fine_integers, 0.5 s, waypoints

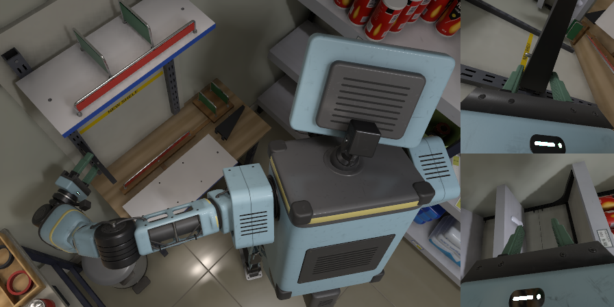R 498 -143 123, 99 -13 -7, 7 -1 100, 55. L 287 676 305, 80 -59 -7, -16 -11 -98, 53. Base. Camera -185 391 1417, 36 -12 -92, -17 -98 6
49808,-14304,12349,13250,11636,10824,5539,28681,67577,30525,-10588,16836,-17311,5297,0,0,0

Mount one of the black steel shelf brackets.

49797,-14317,12353,13248,11636,10824,5539,29554,68168,30499,-10595,16822,-17318,4300,-1,6,0
